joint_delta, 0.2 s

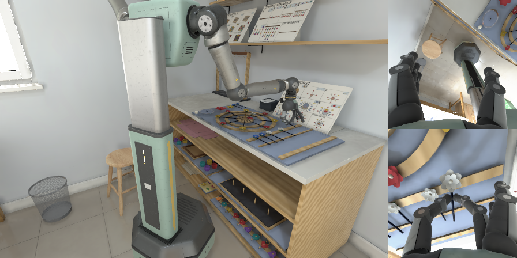R joints 16 12 31 77 20 -91 -11, 495 -553 866, 8 -7 -99, 74 -66 10, 0, tips 0 -10 145, 23 86 142, 0 8 146, -23 84 142. L joints 161 52 -139 121 -84 39 -127, 410 329 1315, 0 0 -100, 0 -100 0, 126, tips 0 76 145, 23 -74 147, 0 -74 147, -23 -74 147. Torso joints 888. Base. Camera -786 -691 1308, 78 50 -38, 54 -84 -2

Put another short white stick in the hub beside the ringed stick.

R506503394497622487669499t500506498i500498501m500490496r500497502 B500500500
